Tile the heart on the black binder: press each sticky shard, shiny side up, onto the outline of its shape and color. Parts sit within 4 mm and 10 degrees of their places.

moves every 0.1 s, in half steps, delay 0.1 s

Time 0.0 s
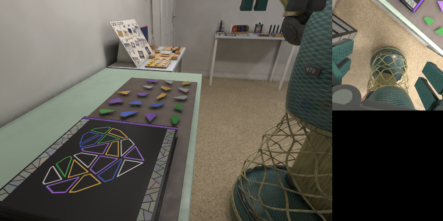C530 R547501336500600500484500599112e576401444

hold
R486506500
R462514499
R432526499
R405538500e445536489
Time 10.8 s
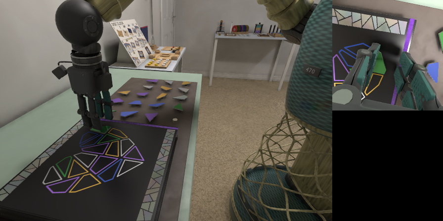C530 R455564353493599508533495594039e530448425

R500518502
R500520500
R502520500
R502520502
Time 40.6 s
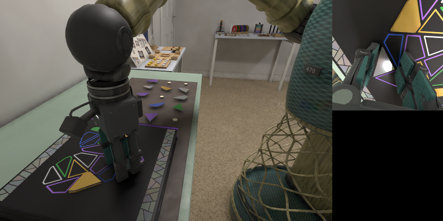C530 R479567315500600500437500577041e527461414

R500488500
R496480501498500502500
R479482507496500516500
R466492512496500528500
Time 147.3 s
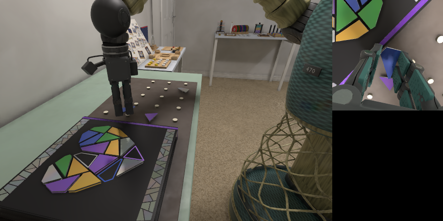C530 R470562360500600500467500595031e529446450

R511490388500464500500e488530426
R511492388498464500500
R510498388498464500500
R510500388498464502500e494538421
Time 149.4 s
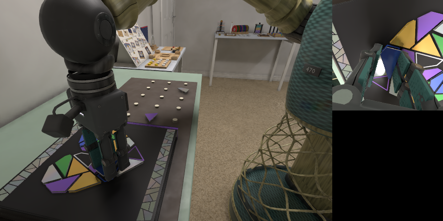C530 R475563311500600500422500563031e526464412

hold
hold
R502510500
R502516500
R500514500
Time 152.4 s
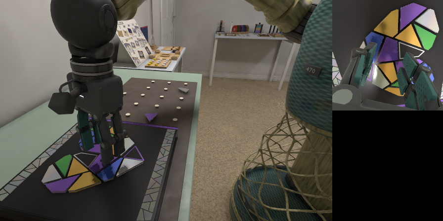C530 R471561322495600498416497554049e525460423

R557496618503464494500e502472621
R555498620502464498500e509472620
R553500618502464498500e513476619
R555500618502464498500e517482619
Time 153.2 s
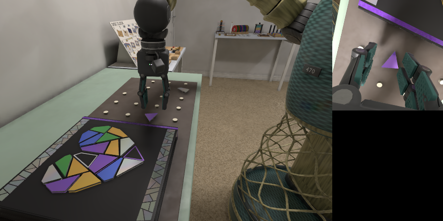C530 R494561373499600499400499504049e530449475

R555508620502464498500e541508618
R555508620502464498500e547512621
R555510618502464498500e551518620
R555510618502464498500e559524621
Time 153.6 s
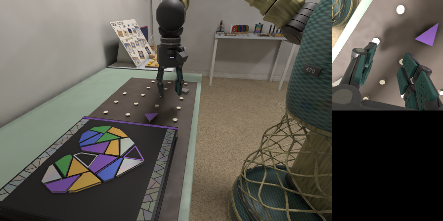C530 R506562398499600500403499477049e539451501

R553512618502466498500e565530619
R550512609500468498500e566536610
R544514595500472498500e564536597
R533512571502478500500e548530567
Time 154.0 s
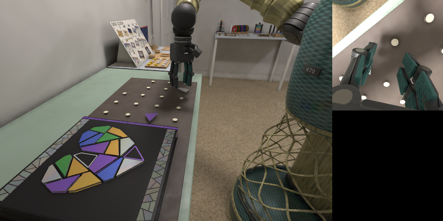C530 R517564423500600499412499453049e553457527

R520510545502486500500e531520542
R509506521502494498500e514510518
hold
hold
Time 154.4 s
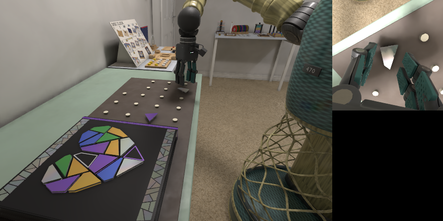C530 R522567434500600499418499443049e561462538

hold
R502524500500498500500
R500546500500496500500
R500544500
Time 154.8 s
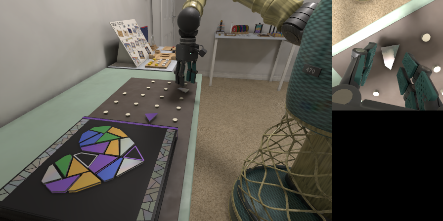C530 R523568434500600500418500443049e560462537

R500524498
R502510498
hold
hold
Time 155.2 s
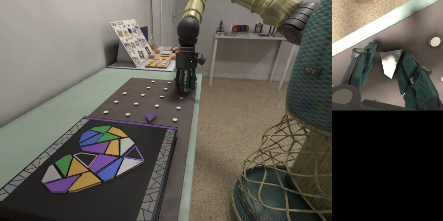C530 R522575434500600500419500442049e558464536

R500498500500500500481
hold
R500500498
hold
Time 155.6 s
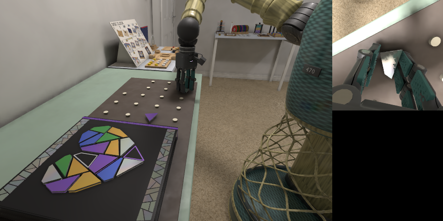C530 R522575434500600500419500442034e558464536

R502496498e501504504
R502468498e513496510
R500442500e523484511
R500452500e517484506
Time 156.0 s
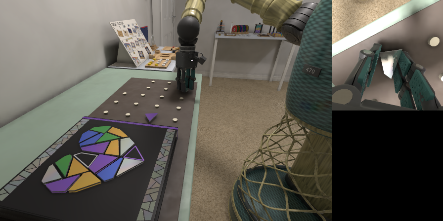C530 R522573434500600500419500442034e559464537

Re504494501
hold
hold
R489486476500498500500
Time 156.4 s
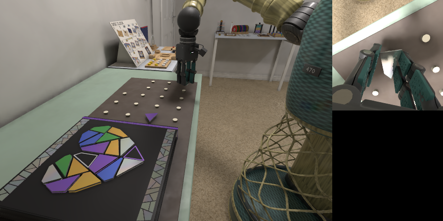C530 R522567434500600500419500442034e561462538

R472474450500496500500
R454480419502494500500e442472422
R444492400500492500500
R440496391500492502500
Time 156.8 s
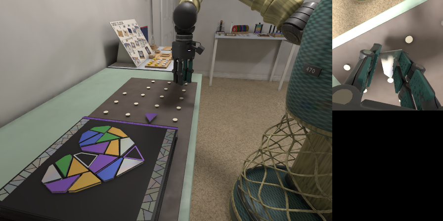C530 R517563424500600501420501439034e554457528

R438492391498492502500e433488394
R440490391498492502500e441498399
R438492391498492502500e444502400
R438492391498492502500e449506399
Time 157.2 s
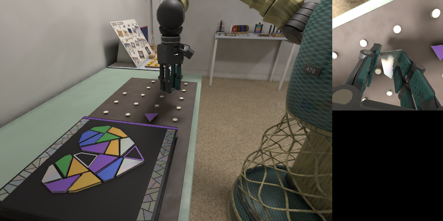C530 R504562401501600501424501435034e539454504

R438492391498492502500e453510399
R439494393500492502500e459514398
R437496393500492502500e463518400
R438496391498492502500e465524397
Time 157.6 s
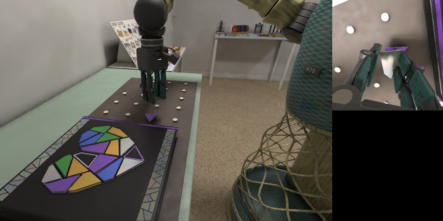C530 R490560378501600501428501430034e528456481

R437498393498492502500e469526397
R437500393500492502500e472532393
R437500393500492502500e476536392
R438502391498492502500e482540391
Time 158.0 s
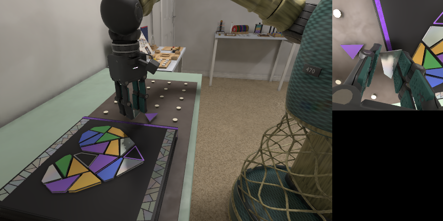C530 R477560354501600501433501426034e521463458

R437504395497492504500e486544389
R442506404499492504500e492544394
R449506415499494504500e497542403
R462506437500496502500
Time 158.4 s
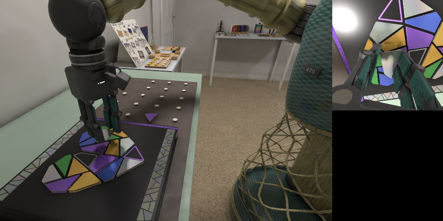C530 R464561331501600500438501422034e518472434

R475508460500496502500
R486506484
R494508497
R498506502
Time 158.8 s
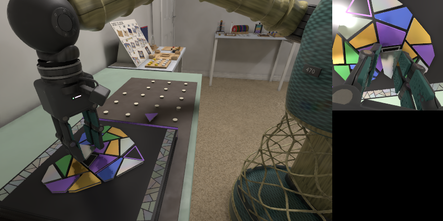C530 R458562321500600501440501420034e518478422

R500504502
R500502500
hold
hold
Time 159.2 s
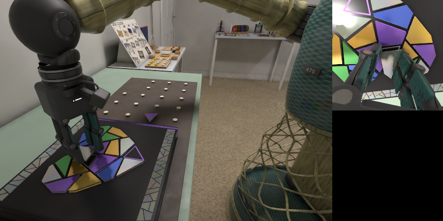C530 R458563321500600500440500420034e518478422

R502508500
R504514501
R504514499
R502508500500500500510
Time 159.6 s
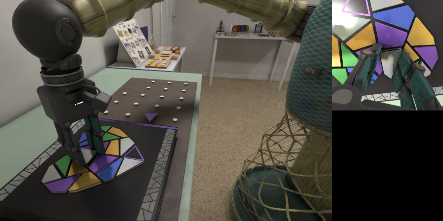C530 R459566321500600500440500420034e518479422

R500502500500500500507
hold
hold
hold
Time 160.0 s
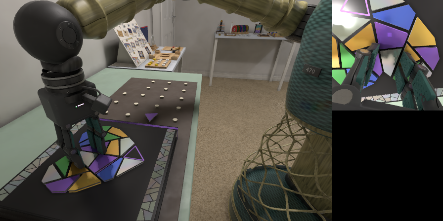C530 R459566321500600500440500420041e518479422

R500494500
R501488494496500499500
R498488466485500494500
R496494441475500489500e493540495
R496504455481500491500e492536497
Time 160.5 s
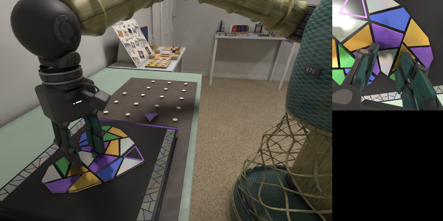C530 R458564318502600495440497420041e518480422

R500512484e496518501
R502516498e498510502
R502520500e496512497
R500522498
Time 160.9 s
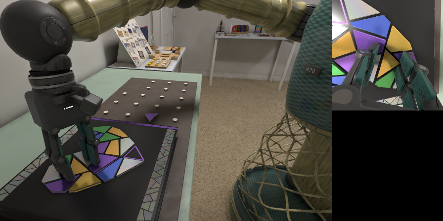C530 R458565313505599487440493421041e516485421

hold
hold
R498494498
R502470502498500500516
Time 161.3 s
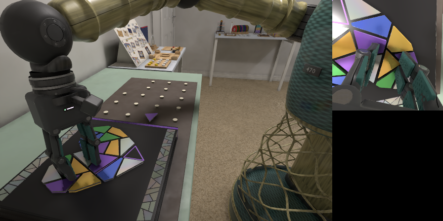C530 R458566313505599489440494421041e517485420

R511464522504506503500
R524474548511510506500
R537488575515516506500e505442555
R546496595515520506500e508436578
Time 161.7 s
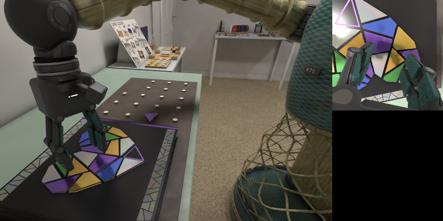C530 R460561316504600491437495422058e518478424

R553498606512524504500e508442592
R556500608506524501500
R555506606502524498500
R553510606500524498500e517464601
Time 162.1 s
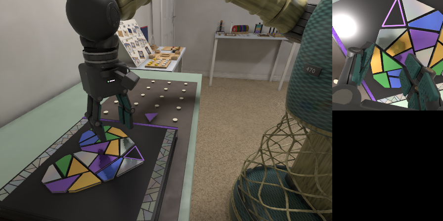C530 R471560339499600500425499434058e520465443

R555512606500522498500e519470599
R553514606500522498500e522474596
R550516597500522498500e523478584
R543518584502520498500e521484571
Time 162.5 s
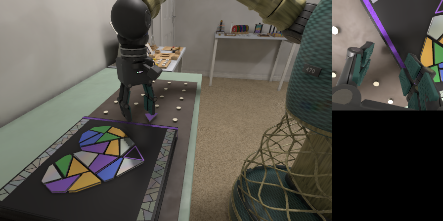C530 R483563362499600499415499448058e524457465

R532516563502514498500e516490550
R521514539500508498500
R510508519502504498500
R501502506502502498500
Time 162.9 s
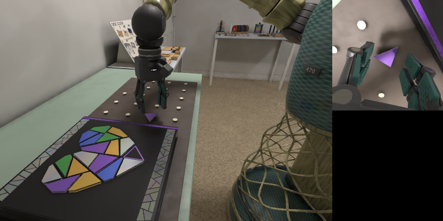C530 R490567376499600499409499458058e528455477

hold
hold
R502524498
R502544498500502500500
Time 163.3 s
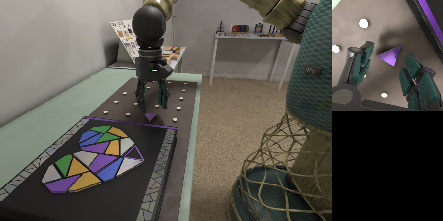C530 R490567377500600500409500458058e528455477

R500542498
R500526500
R502512500
hold
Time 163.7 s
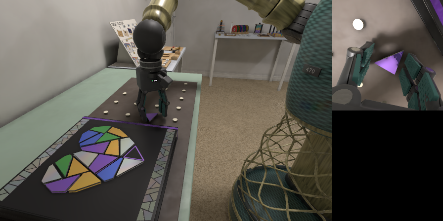C530 R491575377500600500409500459058e526458475

hold
R500498500500500500481
hold
hold
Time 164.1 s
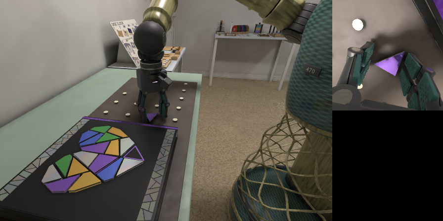C530 R491575377500600500409500459052e526458475

hold
R500494498
R500468498e507490511
R500442500e514480516
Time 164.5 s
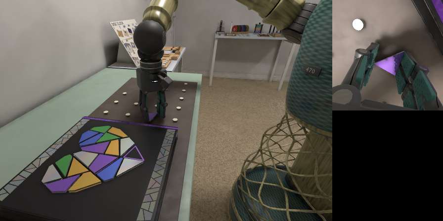C530 R491574377500600500409500459043e526458475

R502454500
R502484500
hold
hold
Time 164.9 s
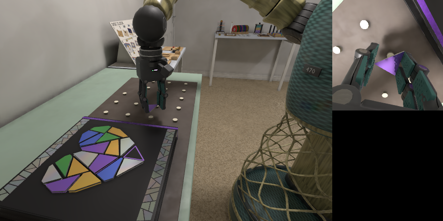C530 R491567377500600500409500459043e528454477

R498484471500484500500
R494472439500468500500
R490472404500452500500e479514431
R487478381500438502500e471530414
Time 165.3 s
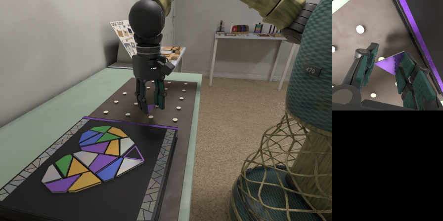C530 R490563368500600500417500445043e527454472

R485486371500432502500e471538401
R487492371500432500500e475540398
R488500379498436500500e480542403
R490504394498444502500e485540413
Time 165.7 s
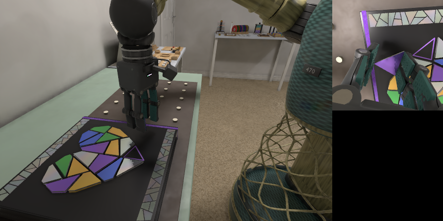C530 R487560341501600501453501412043e521462451

R492510422498460502500
R494512451498474502500
R497512479498486502500
R499510496
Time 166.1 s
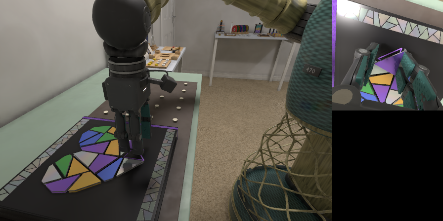C530 R485562326500600500479500402043e519469436

R500508500
R500504500
hold
hold
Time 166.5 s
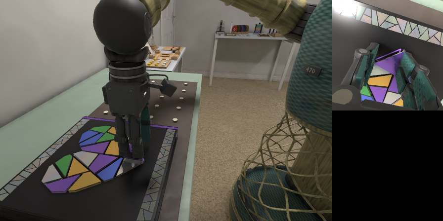C530 R485563325500600500480500402043e518470436

R500508502
R500516502
R500516502
R500508500500500500510
R500502500500500500508
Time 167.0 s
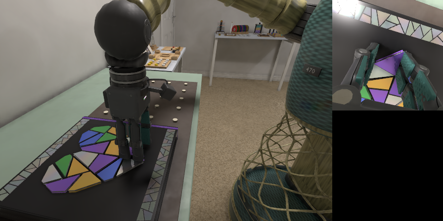C530 R485566326500600500480500402043e518471435

hold
hold
R500498500
R500494500
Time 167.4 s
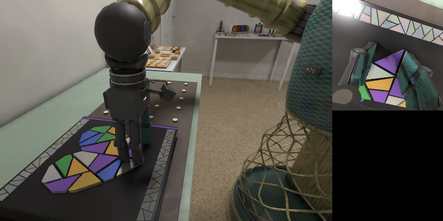C530 R485566326500600500480500402051e518471435

R503488492498500498500
R511488461491500489500e493526491
R517494434482500480500
R513506449486500484500
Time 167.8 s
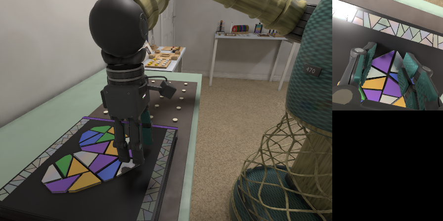C530 R487564320506600495480496402051e518473435

R505510480
R504516497
R502520498
R502522498
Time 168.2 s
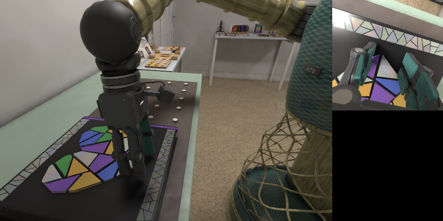C530 R487566316510599491480493402052e516478432

R500520498
hold
hold
R501492496
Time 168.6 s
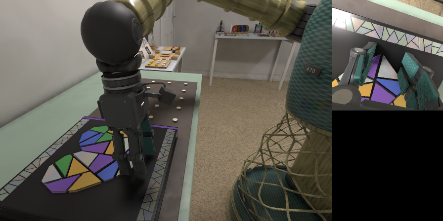C530 R488566316509599493479495402052e517478431

R496468497496500499540e500492512
R482452502501500504540
R463450507507500509540
R440448508510500513540
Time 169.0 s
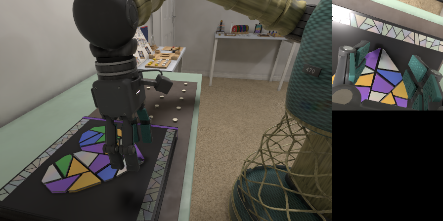C530 R485559316507600494480495402084e517475432

R422440512512500514500
R413436515e509486475
R414440513e503504480
R412446513e501512478
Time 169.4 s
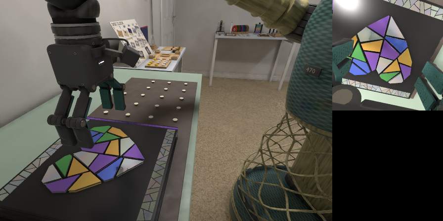C530 R468546319501600500480500402112e520470426

R414448513e502512470
R422454510e505510464
R432464509e505512462
R449478507e504514470
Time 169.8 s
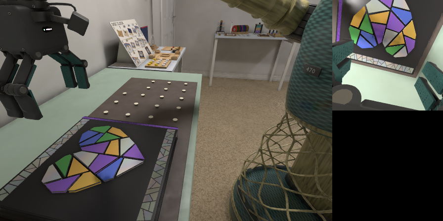C530 R450535322501600500480500402112e520472420

R467488506
R486494502
hold
hold
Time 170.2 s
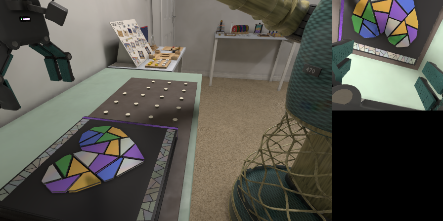C530 R444533322501600500480500402112e521475415

hold
R500500500
hold
hold
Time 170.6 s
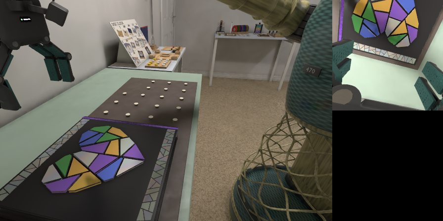C530 R444533323500600500480500402112e521475415

hold
hold
hold
hold
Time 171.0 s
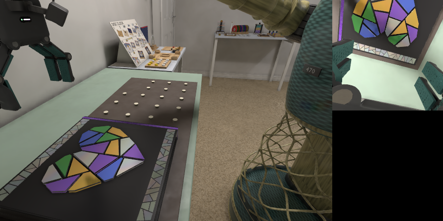C530 R444533323500600500480500402112e521475415

done
